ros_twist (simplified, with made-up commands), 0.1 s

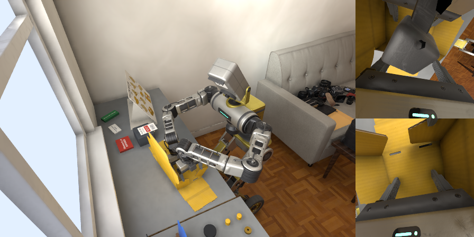R 450 87 18, -2 38 -92, 100 6 0, 82. L 435 170 89, -15 -1 -99, -99 -4 15, 100. Base. Camera 763 789 1000, -32 -71 -62, -88 47 -8

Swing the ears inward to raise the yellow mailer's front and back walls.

right_twist: {linear: {x: 0.000, y: 0.000, z: 0.000}, angular: {x: 0.00, y: 0.00, z: 0.00}}
right_gripper: {position: 0.082}
left_twist: {linear: {x: 0.026, y: 0.005, z: -0.009}, angular: {x: 0.00, y: 0.00, z: 0.00}}
left_gripper: {position: 0.095}
cmd_vel: {linear: {x: 0.000, y: 0.000}, angular: {z: 0.00}}
